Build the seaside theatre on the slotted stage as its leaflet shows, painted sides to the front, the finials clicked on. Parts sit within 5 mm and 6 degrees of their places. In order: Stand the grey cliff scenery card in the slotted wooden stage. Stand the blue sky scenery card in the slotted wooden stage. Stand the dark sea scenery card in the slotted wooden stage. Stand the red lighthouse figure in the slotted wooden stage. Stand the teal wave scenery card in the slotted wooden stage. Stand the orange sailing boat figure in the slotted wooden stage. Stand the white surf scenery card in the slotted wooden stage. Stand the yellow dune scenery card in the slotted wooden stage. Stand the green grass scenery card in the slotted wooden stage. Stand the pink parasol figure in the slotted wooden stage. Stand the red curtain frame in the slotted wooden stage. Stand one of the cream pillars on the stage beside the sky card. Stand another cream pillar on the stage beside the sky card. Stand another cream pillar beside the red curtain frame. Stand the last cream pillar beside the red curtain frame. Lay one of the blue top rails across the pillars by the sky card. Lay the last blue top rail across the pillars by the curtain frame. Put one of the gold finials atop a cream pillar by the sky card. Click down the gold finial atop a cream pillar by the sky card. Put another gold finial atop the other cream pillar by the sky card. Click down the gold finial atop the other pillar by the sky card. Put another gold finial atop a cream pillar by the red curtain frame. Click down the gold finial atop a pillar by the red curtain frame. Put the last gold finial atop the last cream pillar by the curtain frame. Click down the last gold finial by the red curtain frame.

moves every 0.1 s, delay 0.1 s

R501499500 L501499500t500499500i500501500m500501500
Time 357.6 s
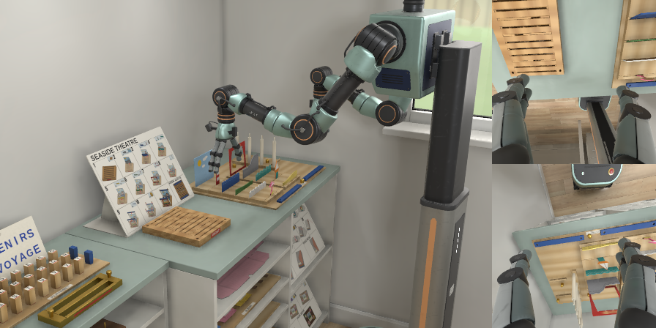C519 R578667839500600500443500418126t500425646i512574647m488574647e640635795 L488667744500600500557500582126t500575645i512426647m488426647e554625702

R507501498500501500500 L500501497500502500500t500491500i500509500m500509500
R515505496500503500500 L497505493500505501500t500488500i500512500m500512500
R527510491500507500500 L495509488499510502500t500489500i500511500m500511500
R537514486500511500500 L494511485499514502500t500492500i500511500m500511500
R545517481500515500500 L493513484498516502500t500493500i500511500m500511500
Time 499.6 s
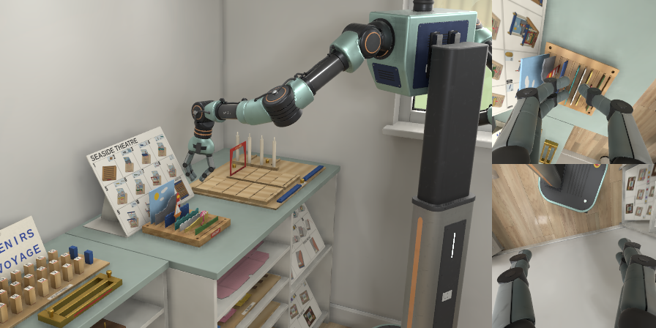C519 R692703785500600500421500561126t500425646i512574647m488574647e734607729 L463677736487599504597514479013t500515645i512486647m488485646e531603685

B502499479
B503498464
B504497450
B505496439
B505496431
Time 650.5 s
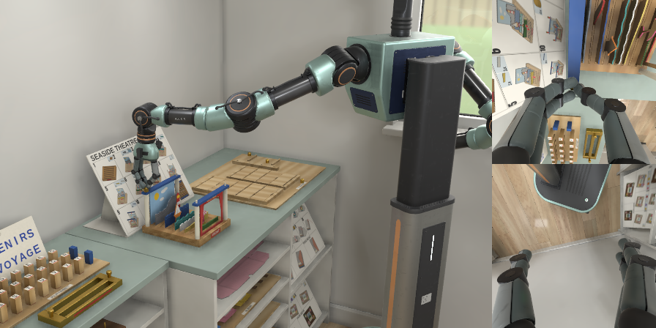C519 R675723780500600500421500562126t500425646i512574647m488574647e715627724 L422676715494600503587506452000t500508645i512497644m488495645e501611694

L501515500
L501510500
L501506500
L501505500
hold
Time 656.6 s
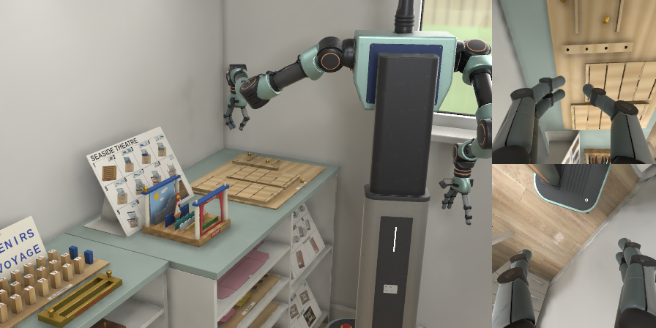C519 R700722764500600500478500598126t500425646i512574647m488574647e696627694 L495672880499600501584502446026t500522645i512479647m488479647e514618802

L516511506500495501500
L524520510500490501500
L530526514500485501500
L533527515501483501500
L534527515501482501500
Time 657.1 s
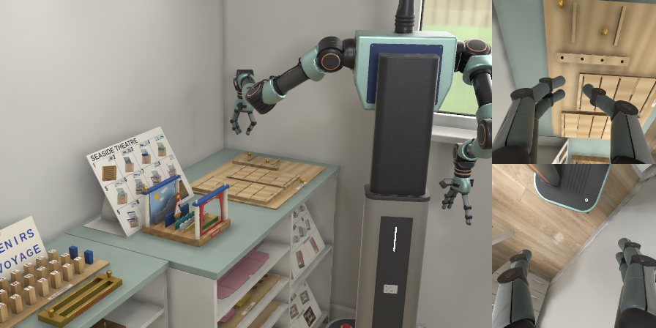C519 R700723764500600500478500597126t500425646i512574647m488574647e696627694 L505681885498600501592503460026t500522645i512479647m488479647e524627807

L533526514501482502500
L532526514500482502500
L533527514500482501500
L533527514501483501500
L529524513501487501500
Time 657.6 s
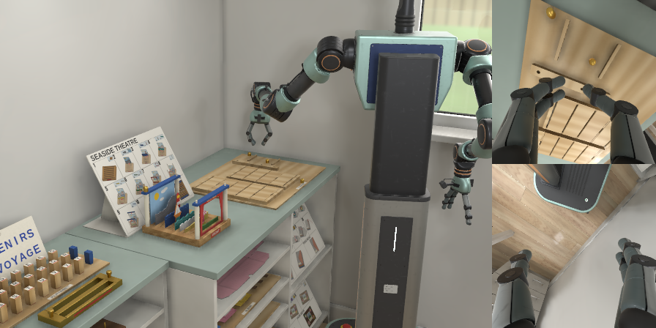C519 R701723764500600500478500597126t500425646i512574647m488574647e696627694 L522696893495600500600505492026t500522645i512479647m488479647e540636815

L522517510501491501500
L513509505500495501500
L506503501
L501500499
hold
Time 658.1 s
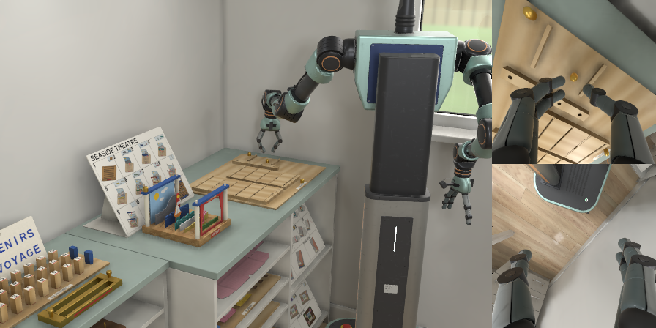C519 R701723764500600500478500598126t500425646i512574647m488574647e696627694 L530703897494600500600506504026t500522645i512479647m488479647e546637819

hold
hold
L500505499
L500513499
L501519499
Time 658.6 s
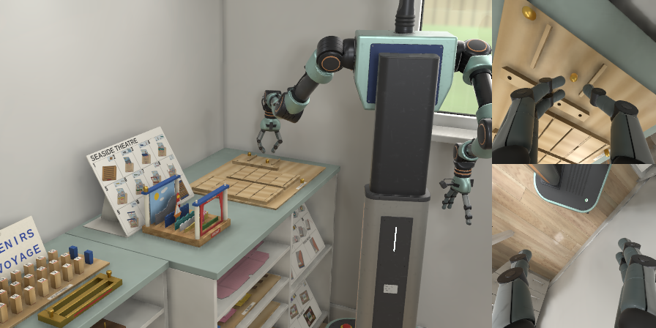C519 R701723764500600500478500598126t500425646i512574647m488574647e696627694 L530705897494600500600506504026t500522645i512479647m488479647e547637819

L500521499
L500519499
L500513499
L501506499
L500501499
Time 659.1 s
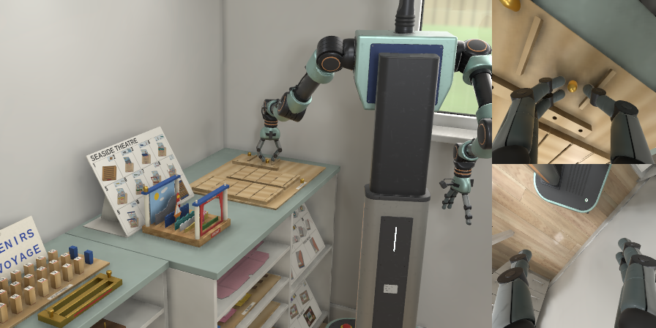C519 R701723764500600500478500597126t500425646i512574647m488574647e696627694 L530714896494600499600506504026t500522645i512479647m488479647e550636821

hold
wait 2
L500499498t500495500i500505500m500506500
hold
Lt500495500i500505500m500506500
Lt500495500i500505500m500506500
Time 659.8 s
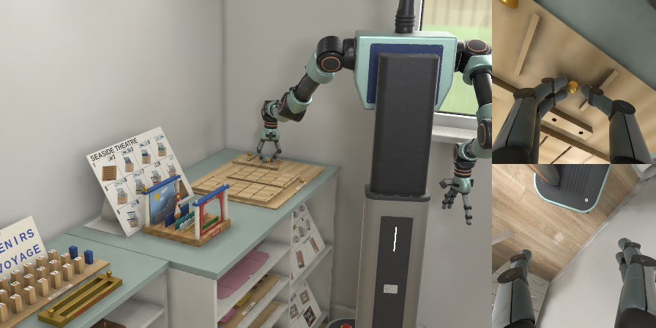C519 R701723764500600500478500597126t500425646i512574647m488574647e696627694 L530714896494600500600506504017t500517645i512483647m488484647e549637821

Lt500495500i500505500m500506500
Lt500495500i500505500m500506500
Lt500495500i500506500m500506500
Lt500501500i500506500m500501499
Lt500497499i500502499m500504498
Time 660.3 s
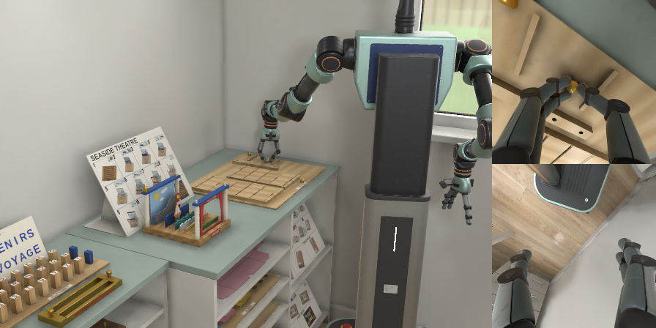C519 R701723764500600500478500597126t500425646i512574647m488574647e696627694 L530714896494600500600506504008t500513646i512489648m488489648e549636821

L500498499t500493497i500504497m500506497
L500495499i500503498m500505498
L500490499t500492497i500504498m500505498
L501486499i500505498
L500483498
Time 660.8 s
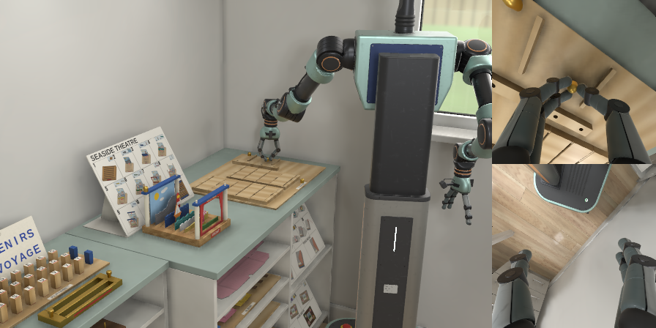C519 R701723764500600500478500598126t500425646i512574647m488574647e696627694 L530711896494600500600506504006t500512645i512489647m488490647e548637820

L494478497500504500500
L486473494500509500500
L477469491500514500500
L470467489500517500500
L469468488500517500500
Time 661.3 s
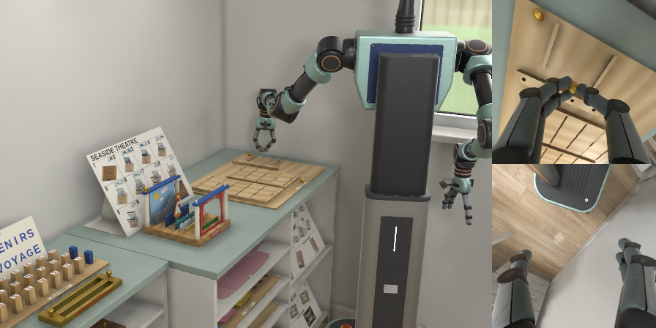C519 R701723764500600500478500598126t500425646i512574647m488574647e696627694 L521697893494600501599507486006t500512645i512489647m488490647e539635814

L473470489500515500500
L479476492500511500500
L486484495500506500500
L493491497
hold
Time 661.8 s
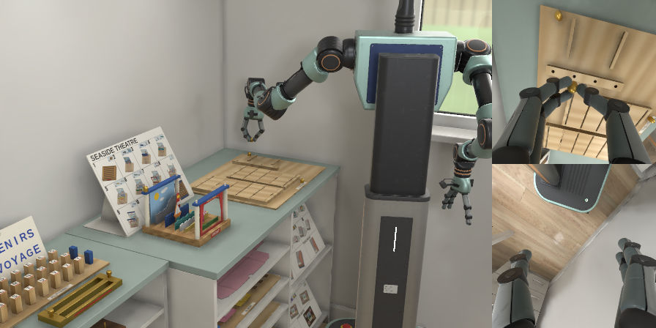C519 R701723764500600500478500598126t500425646i512574647m488574647e696627694 L511687890494600503595507469006t500512645i512489647m488490647e529631810

hold
hold
B500500503
B499499511
B498499523
B498498536
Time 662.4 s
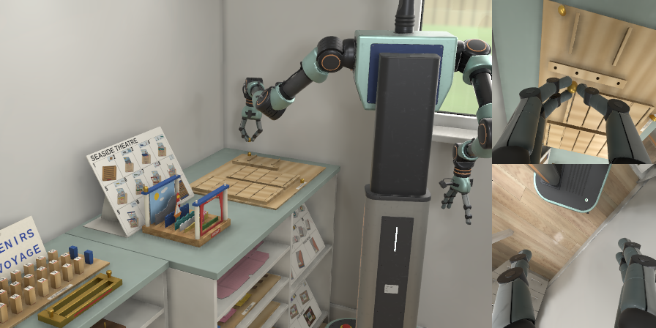C519 R700723766500600500475500597126t500425646i512574647m488574647e698627696 L507687886494600502596507472006t500512645i512489647m488490647e528631807

B497497549
B497496558
B496496567
B496496572
B495495577
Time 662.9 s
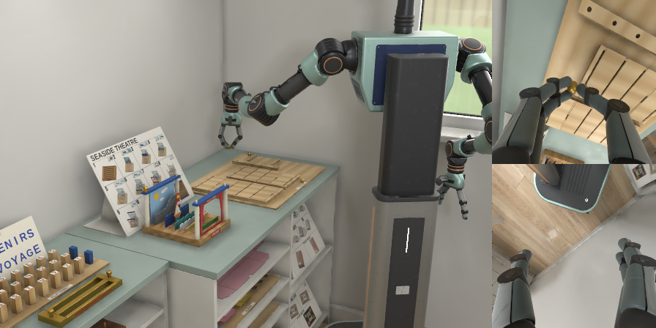C519 R697723778500600500454500589126t500425646i512574647m488574647e710627709 L482687853493600501600507494006t500512645i512489647m488490647e519631780

B496495579
B496495579
B496496578
B496496573
B496496567
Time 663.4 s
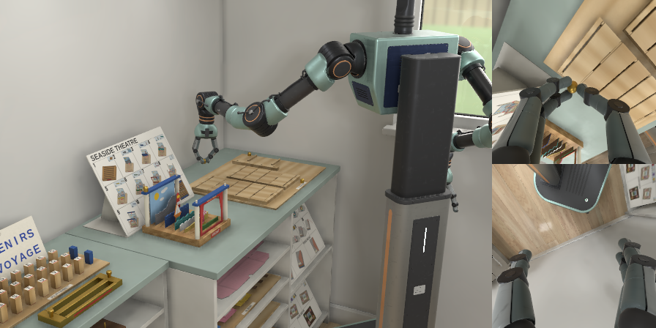C519 R688723792500600500431500573126t500425646i512574647m488574647e720627729 L461687803494600499597507522006t500512645i512489647m488490647e517631744

B496496556
B497497547
B498498537
B499499523
B499499511
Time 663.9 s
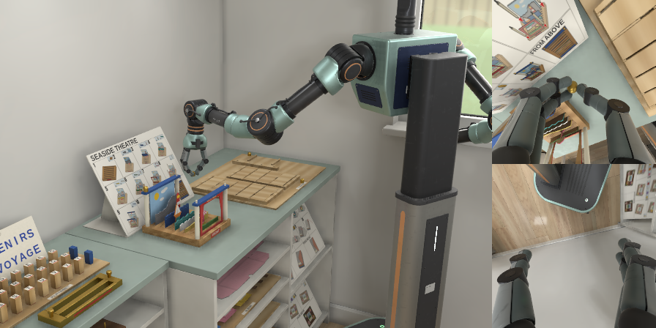C519 R682723798500600500421500561126t500425646i512574647m488574647e723627741 L456687774494600498593507537006t500512645i512489647m488490647e521631725

hold
hold
hold
hold
hold
L497492494500502500500
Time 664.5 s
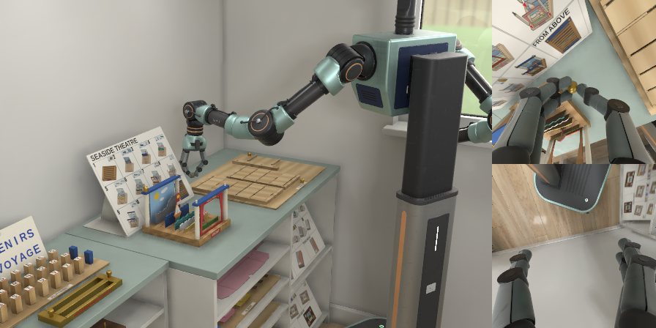C519 R682723798500600500421500561126t500425646i512574647m488574647e724627742 L456687773494600498593507537006t500512645i512489647m488490647e521631724

L493484488500506500500
L489475480500511500500
L486471475500514500500m500504499
L483469471500516500500
L482471469500517500500
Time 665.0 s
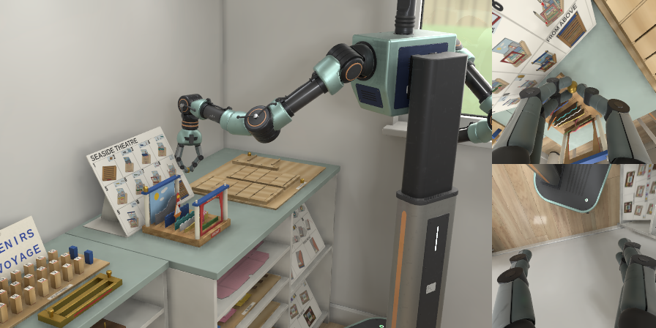C519 R682723798500600500421500561126t500425646i512574647m488574647e724627742 L450677765493600499597507522006t500512645i512489647m488490647e516623716

L484476472500514500500
L488482478500509500500
L493489487500505500500
hold
L500498499
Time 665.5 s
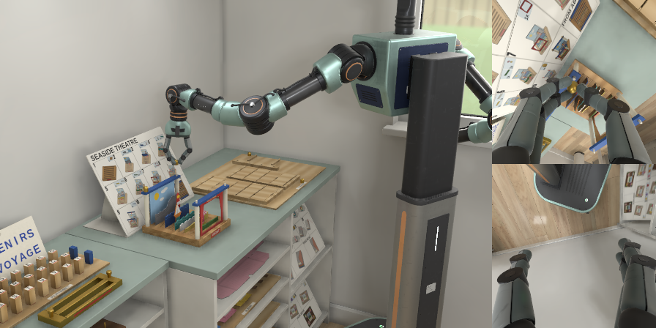C519 R682723798500600500421500561126t500425646i512574647m488574647e724627742 L443668754494600500600506503006t500512645i512489647m488490647e513616710

L501498500
hold
hold
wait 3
L502500500
L503502500499500500500
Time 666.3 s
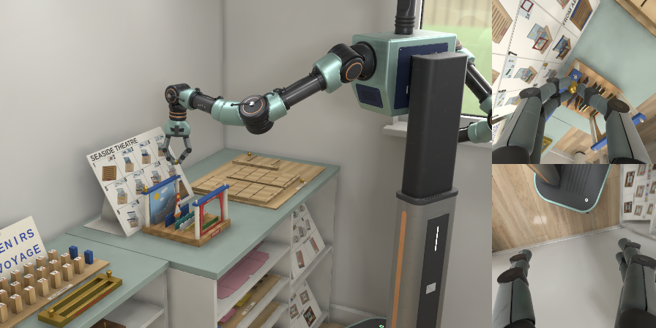C519 R682723798500600500421500561126t500425646i512574647m488574647e724627742 L443668754493600500600507503006t500512645i512489647m488490647e513616709

L503504500498500500500
L502504501
L501504501
L501505500
L502505500
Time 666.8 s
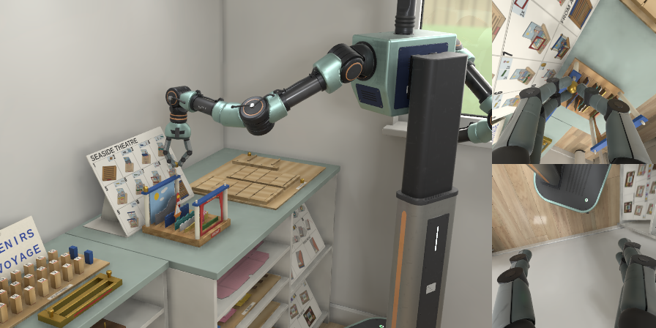C519 R682723798500600500421500561126t500425646i512574647m488574647e724627742 L443671754494600498600507503006t500512645i512489647m488490647e513618711

L502505500
L502505500
L501504500
L501504500
L501504500
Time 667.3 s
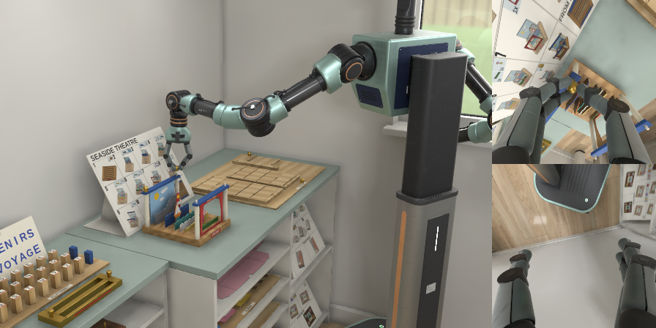C519 R682723798500600500421500561126t500425646i512574647m488574647e724627742 L443674754494600498600506503006t500512645i512489647m488490647e514619711

L501505500
L501505500
L502504500
L502504500
L501504500
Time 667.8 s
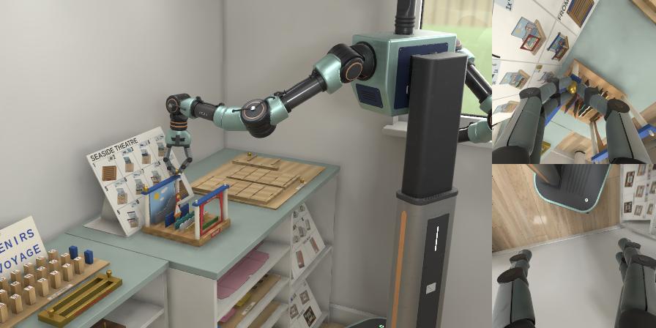C519 R682723798500600500421500561126t500425646i512574647m488574647e724627742 L444677754494600498600506503006t500512645i512489647m488490647e515620712

L501504500
hold
hold
L501499500t500492496i500506498m500506498
hold
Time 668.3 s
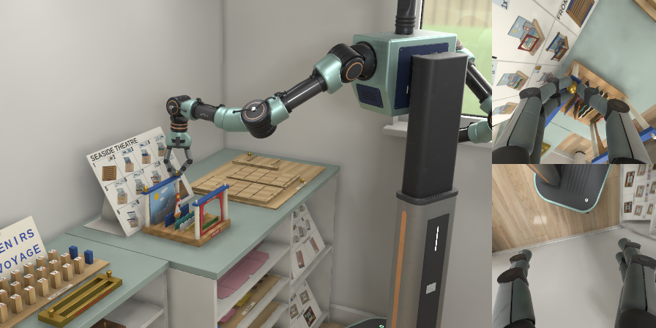C519 R682723798500600500421500561126t500425646i512574647m488574647e724627742 L444678754493600498600507503006t500512645i512489647m488490647e515620712

hold
hold
Lt500492497i500507497
hold
Lt500495498i500504498m500504499
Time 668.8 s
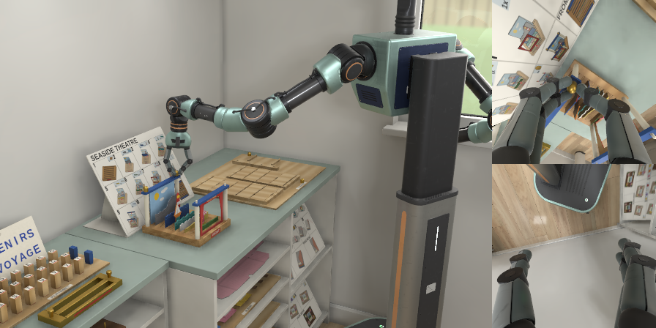C519 R682723798500600500421500561126t500425646i512574647m488574647e724627742 L443678754493600498600507503005t500512645i512489646m488490647e515620712

L501498500t500499500i500501500m500501500
L501497500t500501500i500499500m500499500
L501496500t500502500i500498500m500497500
L502494500t500503500i500497500
L502492500m500497500
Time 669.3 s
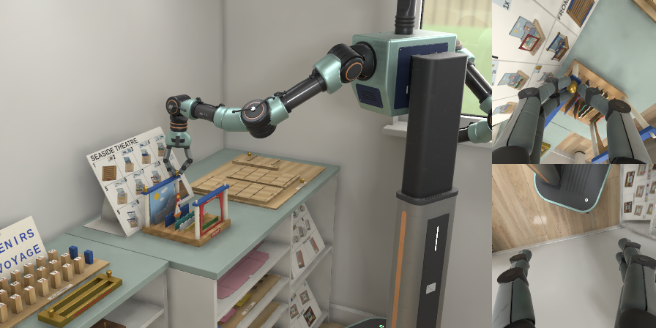C519 R682723798500600500421500561126t500425646i512574647m488574647e724627742 L444677754494600498600506503011t500514645i512486647m488488647e515620712

L502492499
Lt500500499m500497500
L502498500t500500499
Lt500501500m500499499
Lt500501501
hold
Lt500499500i500502500m500502500
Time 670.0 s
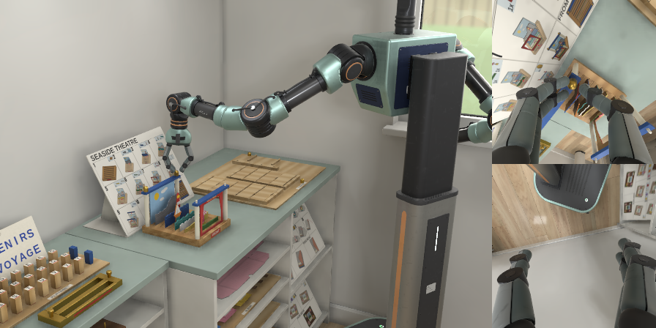C519 R682723798500600500421500561126t500425646i512574647m488574647e724627742 L444676754494600498600507503014t500516646i512485647m488485646e514619711

Lt500495500i500505500m500505500
Lt500495500i500505500
Lt500498499i500502499m500501499
Lt500490496i500509497m500508497
L501500500t500498499i500502499m500501499
L501502500t500491497i500507498m500507498
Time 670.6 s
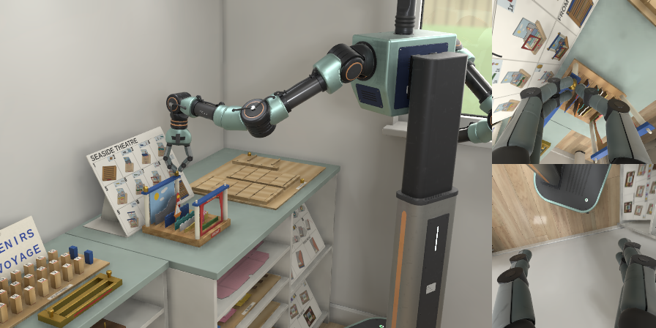C519 R682723798500600500421500561126t500425646i512574647m488574647e724627742 L444676754494600498600507503000t500508643i512493645m488492645e514619711

L502503500t500491496i500507497m500507498
L502505500t500495498i500504499m500504499
hold
Lt500501500i500501500m500500501
hold
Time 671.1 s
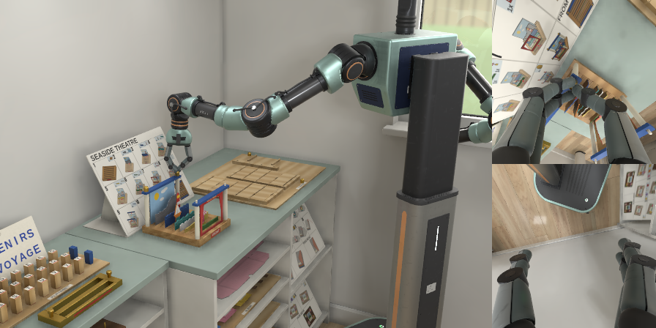C519 R682723798500600500421500561126t500425646i512574647m488574647e724627742 L444676754493600499600507503000t500506643i512494645m488494645e514620712

hold
Lt500498500m500501500
Li500502500
L501506500t500497499i500502499m500502499
L501509500t500496499i500503499m500503499
L501512499t500497499
L501515499t500500501i500501500m500501500
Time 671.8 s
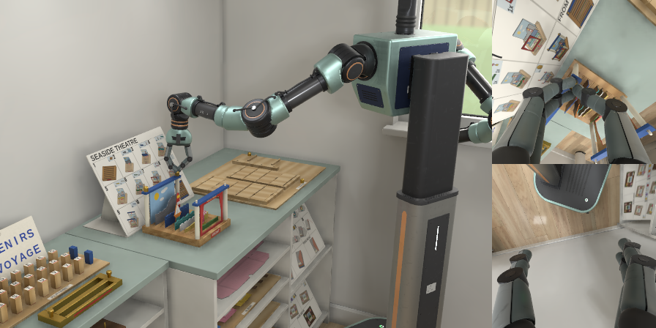C519 R683723798500600500421500561126t500425646i512574647m488574647e724627742 L444676754493600499600507503000t500506643i512494645m488493645e515620712

L501516499
hold
L500515499
L500510499
L500506499
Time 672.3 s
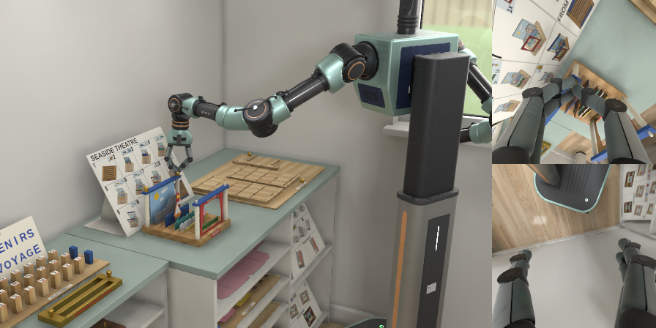C519 R683723798500600500421500561126t500425646i512574647m488574647e724627742 L444676754492600499600508503000t500506643i512494645m488493645e515620712

L500505499
hold
Lt500499500m500502500
hold
L501504499t500497499i500503499m500503499
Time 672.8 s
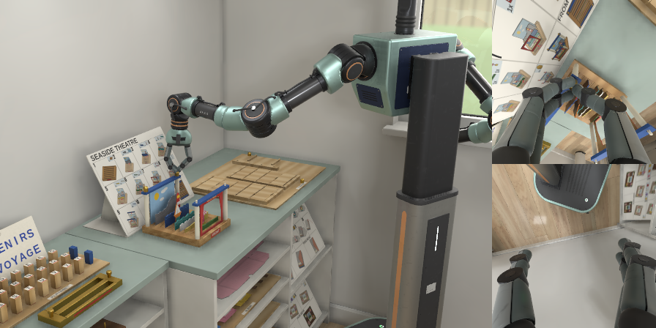C519 R682723798500600500421500561126t500425646i512574647m488574647e724627742 L444676754493600499600507503000t500505643i512494645m488493645e515620712

L500500499i500504499m500504499
L500497499t500496498m500505498
L501497500t500495498i500506498m500506498
Lt500494498m500506498
L502498500t500494497i500506498m500505498
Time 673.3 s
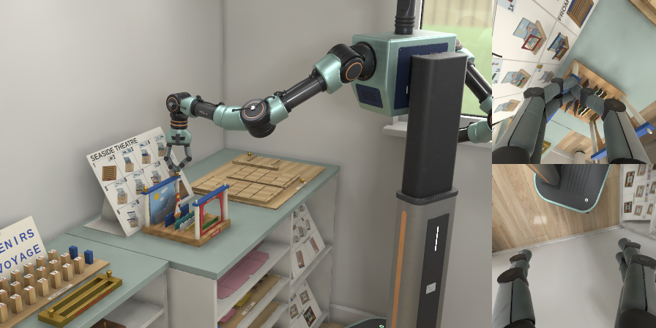C519 R682722798500600500421500561126t500425646i512574647m488574647e724627742 L444676754494600498600506503000t500504643i512496645m488495645e514619711

Lt500493497i500506498m500506498
Lt500492496i500507497m500507497
Lt500493496m500506497
L501498500t500501499i500499499m500499499
L501497500t500512502i500489501m500488501
L501496500t500518503i500483502m500483502
L501493500t500516503
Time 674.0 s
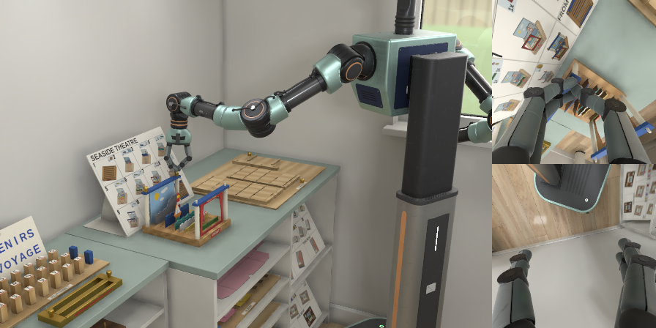C519 R682722798500600500421500561126t500425646i512574647m488574647e724627742 L444675754494600498600506503001t500509643i512491645m488491645e514619711

L502486500
L502482498501501500500i500496500
L501484492502504499500
L502491483504507497500t500501500
L502498469506510496500
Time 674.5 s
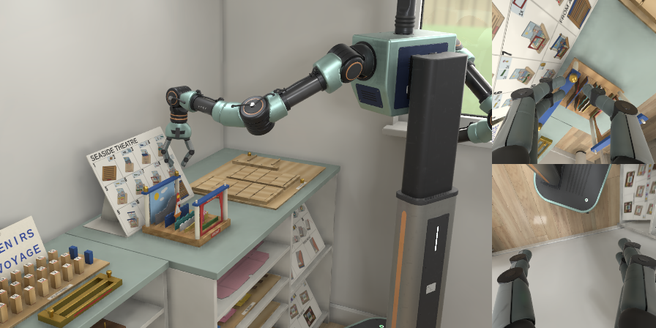C519 R682723798500600500421500561126t500425646i512574647m488574647e724627742 L444669752494600500600506500026t500522646i512479647m488479646e513614706

L502501458507513496500
L503501457507513496500
L503499462507511496500
L502498472505508497500
L502498482503505498500
